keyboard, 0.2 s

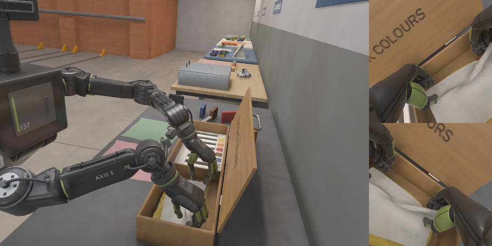R 45 506 538, -1 99 10, 99 2 -14, 25, tips 15 27 124, 21 67 125, 4 67 125, -13 67 121, -28 69 109. L 88 498 703, -2 100 -9, -95 1 30, 25, tips 15 -27 124, 21 -67 125, 4 -67 125, -13 -67 121, -28 -69 109. Base. Camera 1357, 3 39 92, 100 -7 0

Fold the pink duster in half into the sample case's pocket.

R> d6 r12 s2 L> d5 r11 s1
